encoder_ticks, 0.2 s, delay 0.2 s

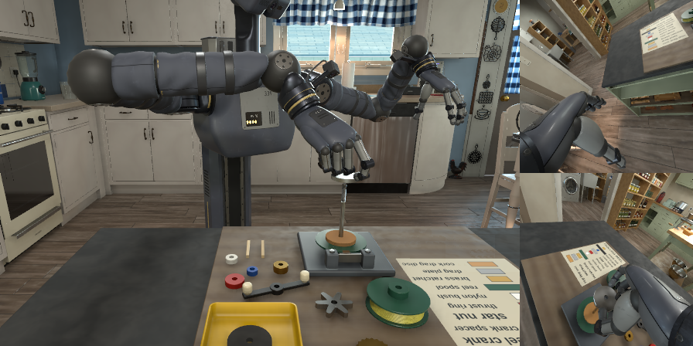R joints 100 43 -92 112 68 -65 80, 552 -80 159, -1 29 -96, 100 3 0, 27, tips 16 18 107, 16 76 108, 7 45 63, -10 42 56, -22 42 51. L joints -12 73 51 127 82 -98 23, 378 425 212, 0 0 -100, -100 0 0, 96, tips 15 12 123, 21 -106 124, 4 -106 125, -13 -107 122, -28 -104 102. Torso joints 585. Base. Camera 989 -514 344, -83 49 -28, 51 86 0
3190,2539,996,3326,2816,1310,2959,27,16,18,107,16,76,108,7,45,63,-10,42,56,-22,42,51,1912,2874,2632,3498,2977,936,2315,96,15,12,123,21,-106,124,4,-106,125,-13,-107,122,-28,-104,102,585,0,0,2048

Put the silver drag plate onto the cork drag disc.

3178,2541,991,3332,2799,1317,2968,12,17,28,105,18,65,104,7,45,63,-10,42,56,-21,41,52,1912,2874,2633,3498,2977,936,2315,96,15,12,123,21,-106,124,4,-106,125,-13,-107,122,-28,-104,102,585,0,0,2048
